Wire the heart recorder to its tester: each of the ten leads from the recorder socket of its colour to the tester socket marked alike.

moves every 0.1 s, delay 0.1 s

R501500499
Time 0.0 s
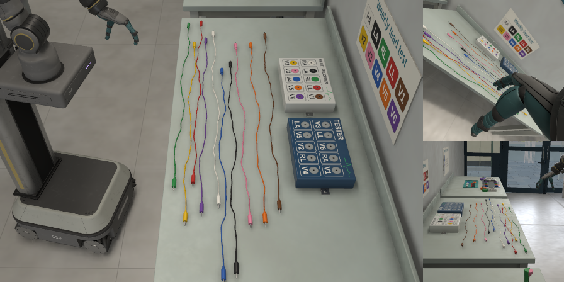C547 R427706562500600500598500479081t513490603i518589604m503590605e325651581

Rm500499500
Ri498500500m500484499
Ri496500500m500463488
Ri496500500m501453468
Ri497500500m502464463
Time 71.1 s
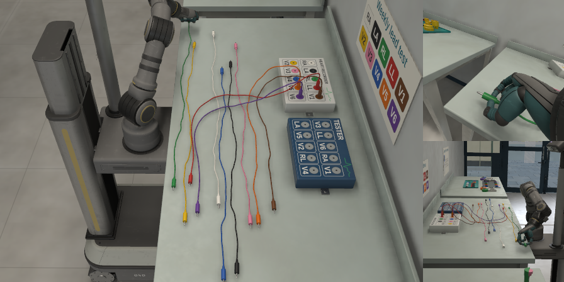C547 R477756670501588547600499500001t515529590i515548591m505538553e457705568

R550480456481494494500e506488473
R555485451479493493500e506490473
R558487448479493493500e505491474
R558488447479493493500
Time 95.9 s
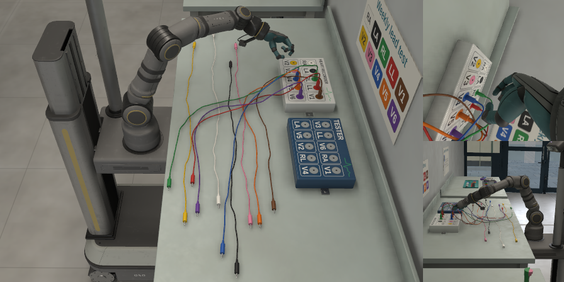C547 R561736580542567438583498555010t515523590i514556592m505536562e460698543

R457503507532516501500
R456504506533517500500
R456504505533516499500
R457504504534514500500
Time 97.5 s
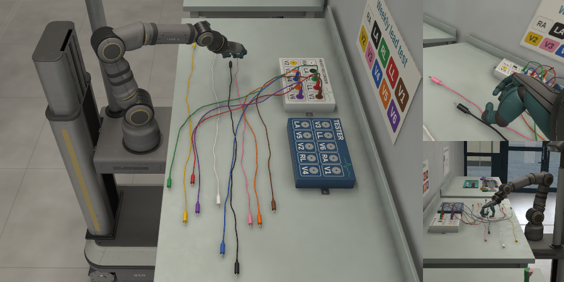C547 R518752594501587549600499500010t515523590i514556592m505536562e423694535

R498524507
R500515505
R501508502
hold
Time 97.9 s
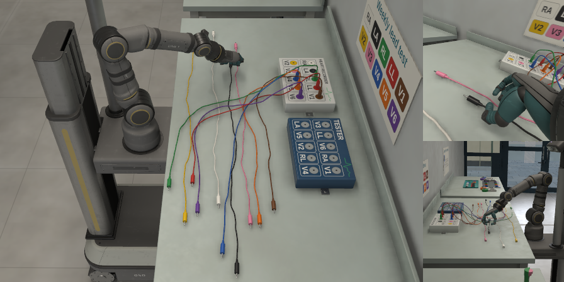C547 R517758596500587550600500499010t515523590i514556592m505536562e425694535

hold
hold
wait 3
R501505508501500500500t500501500i500499499
R501510516t500504499i501496498m500500499
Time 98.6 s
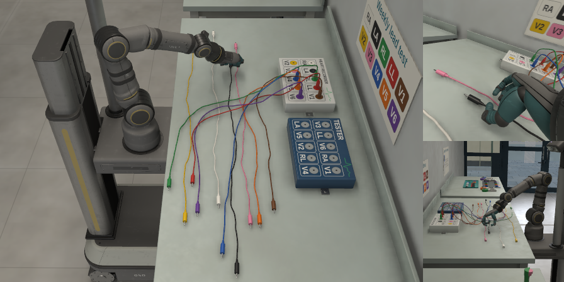C547 R517758596500587550600500499010t515523590i514556592m505536562e425694536

R501515522t500501500i500499500m500501501
R501517521500501500500t500503499i500496499m500500499
R501517516t501506498i501494498m500500498
R501516510t500500501i500499501m500500501
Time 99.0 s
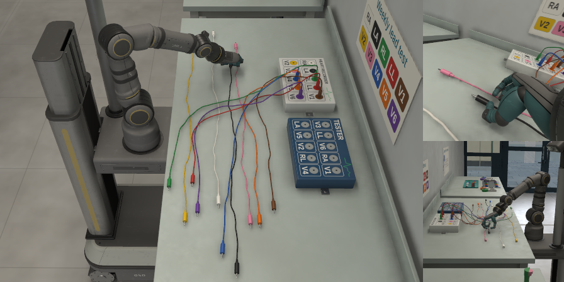C547 R517763602500587550600500499006t515526590i515553591m505536561e430693539

R500511505t500502501i500497501
R500507501t499499502i500497502
Rt500497500i501495500
Rt500501499i500498499
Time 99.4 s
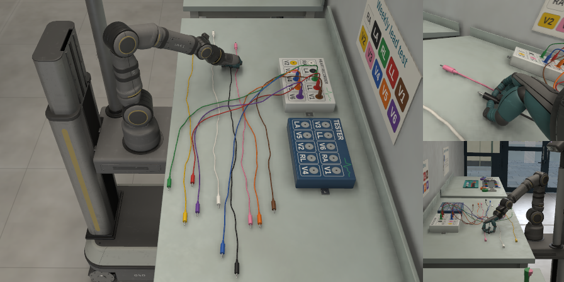C547 R517766604501587550600500498003t515527591i515549592m505536562e432693540

Rt501507498i501494497m500500498
Rt501511496i502492495m500500497
hold
Rm500500497
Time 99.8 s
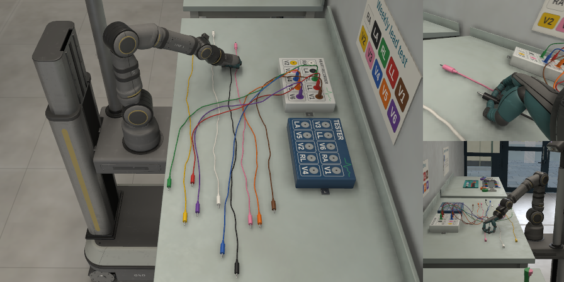C547 R517767604501587550600500498001t515528590i516548591m505536560e432693540

Rm500500497
hold
R501494500t501509496i500491496m500500497
R501483500
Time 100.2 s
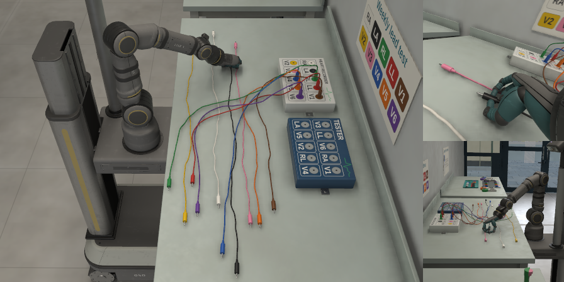C547 R517767604501587550600500498001t515529590i517548591m505536557e431693540

R505470499498499499500
R511461497494498498500i500491495m500500498
R521461495487495495500
R533467494480492492500
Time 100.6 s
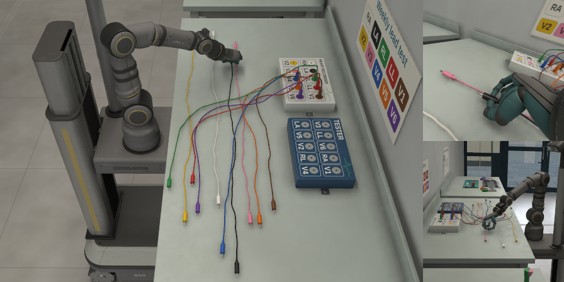C547 R519758604501588547600499500001t515529590i516548592m505537555e429693540

R542475492474489490500m500501499
R547480491471488489500
R549482490470488488500
R549483490470488488500
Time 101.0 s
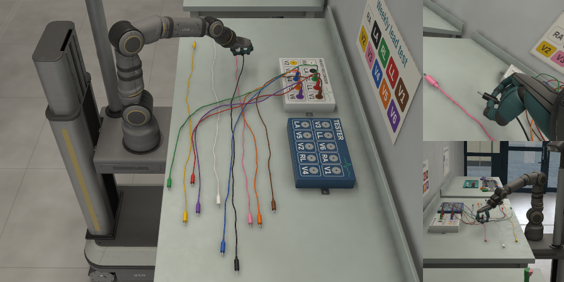C547 R532750601507597521599490513001t515529590i515548592m505537553e441693542

R549484489469488487500
R549485490469488487500
R549486490469488487500
R548486490470488488500
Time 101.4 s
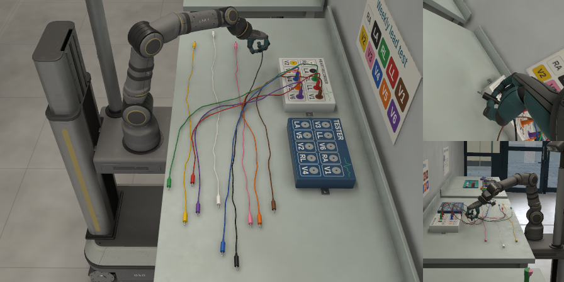C547 R548745597520597490594484531001t515529590i515548592m505537553e455696543

R548487490470488488500
R548487489470488488500
R548487489469488487500
R548488489469488487500
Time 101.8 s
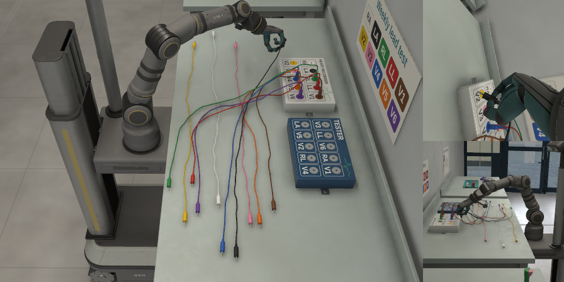C547 R566740593537583459585486550001t515529590i515548592m505537553e466701547

R547492487470488488500
R546498485473489489500
R543506483477491490500
R540513481481492492500
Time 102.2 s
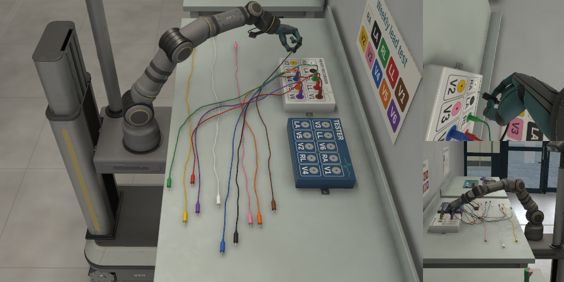C547 R579737589551564443578493563001t515529590i515548592m505537553e474707550

R534517482485494494500
R528517483489495495500t500509496e516513498
R520513488493497497500
R513509491496498498500
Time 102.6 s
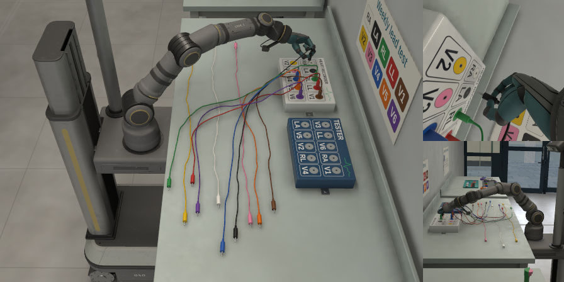C547 R591742583560550437573499568001t515529590i515548592m505537553e480711550

R507505494498499499500
R503503497499499499500
R502501498
R501500499
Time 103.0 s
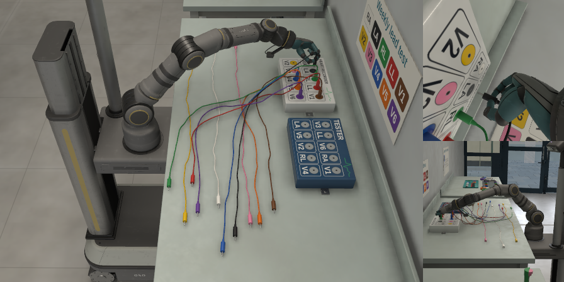C547 R593744581561548437572500569001t515529590i515548592m505537553e481712550

hold
hold
hold
hold
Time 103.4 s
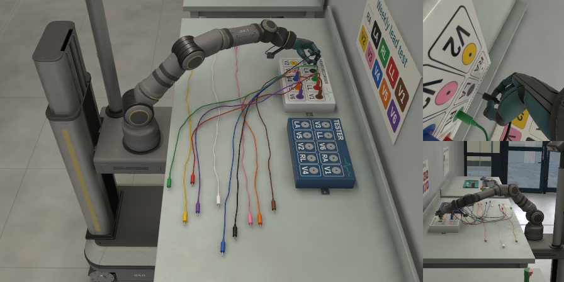C547 R594744581561547437572500570001t515529590i515548592m505537553e481712550

hold
hold
R499499499
hold
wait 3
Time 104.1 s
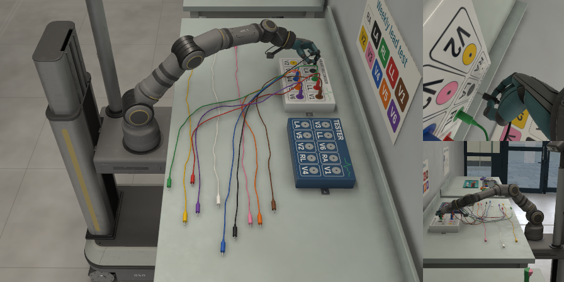C547 R593744581561547437572500570001t515529590i515548592m505537553e481712550

hold
R500502498502500500500
R500505497504500500500
R500507497
R500507498
R500507499
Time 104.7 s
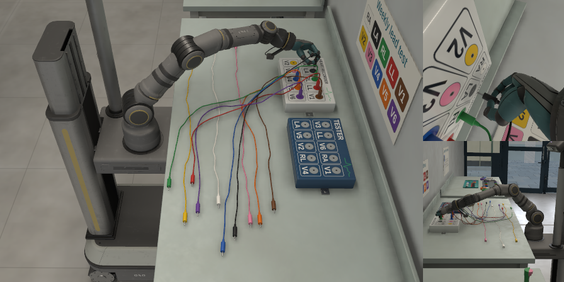C547 R593745581561549438572498570001t515529590i515548592m505537553e480712549

R500507499
R500507499
R500506499
hold
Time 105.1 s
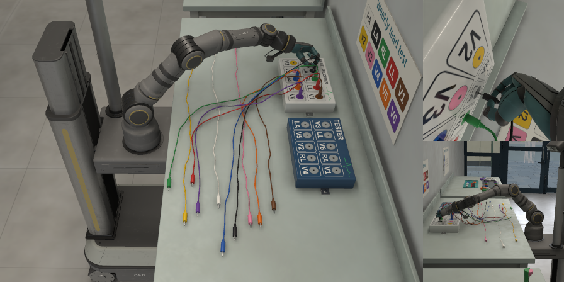C547 R593748581561549438572497569001t514529590i515548592m505537553e481712549

hold
hold
R500503499t501511494i503489493
R500505499t502518489i504483488
